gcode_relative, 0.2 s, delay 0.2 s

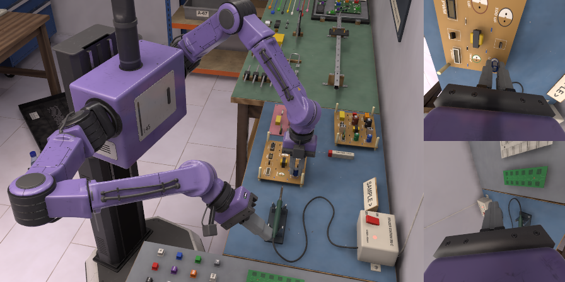R 594 -247 953, 74 21 -64, -62 -17 -77, 0. L 540 121 843, 0 0 -100, 96 28 0, 14. Base. Camera 835 -920 1748, -39 70 -60, 87 49 -1

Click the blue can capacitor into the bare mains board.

T2 G91 G1 X0.2 Y-0.1 Z-6.3 A0.0 B0.0 C0.0 S0.2
